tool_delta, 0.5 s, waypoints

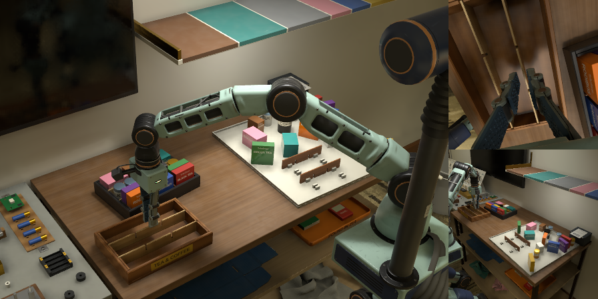R -173 1089 1261, -1 100 0, -60 0 80, 16. Base. Camera 1163, 1 56 83, 100 -3 0

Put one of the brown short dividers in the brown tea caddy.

R309479476500501502512
